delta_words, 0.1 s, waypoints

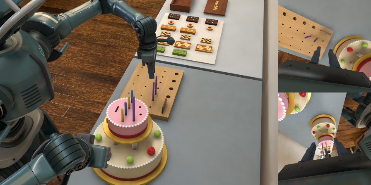R -112 629 486, 12 79 60, -98 0 20, 60. L 53 753 983, 13 99 -2, -12 0 -99, 27. Base. Camera 1822, 0 66 75, 100 0 0

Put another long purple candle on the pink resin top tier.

R right 0 tipaway 0 L right 11 down 43 away 45 ccw 3 B500500500
